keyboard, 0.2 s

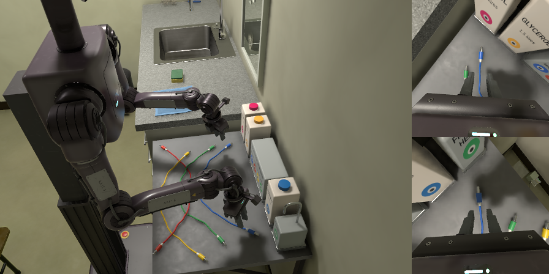R 85 1005 658, 21 97 -13, -50 0 -86, 26. L 18 950 1060, 19 97 17, 67 0 -74, 26. Base. Camera 1057, -3 67 74, 100 5 0

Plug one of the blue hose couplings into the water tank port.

R> d5 f22 s2
